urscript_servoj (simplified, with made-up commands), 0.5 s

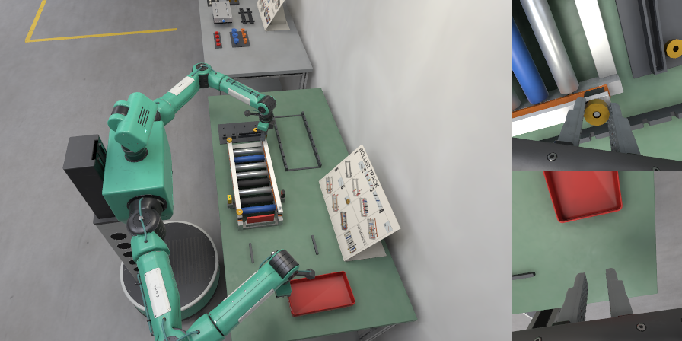R joints 93 80 -83 109 -86 100 -149, 489 -479 190, 0 0 -100, -2 -100 0, 22. L joints 88 54 -90 99 89 -89 -164, 600 312 104, 0 0 -100, 49 87 0, 27. Torso joints 609. Base. Camera 312 -827 1350, 13 59 -80, 98 -18 3
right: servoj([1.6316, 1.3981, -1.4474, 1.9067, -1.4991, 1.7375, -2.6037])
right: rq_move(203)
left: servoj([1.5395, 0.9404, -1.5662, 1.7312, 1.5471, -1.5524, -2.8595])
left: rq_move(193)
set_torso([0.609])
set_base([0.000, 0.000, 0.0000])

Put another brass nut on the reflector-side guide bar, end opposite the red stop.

left: servoj([1.5397, 0.9400, -1.5659, 1.7299, 1.5473, -1.5537, -2.8593])
left: rq_move(157)
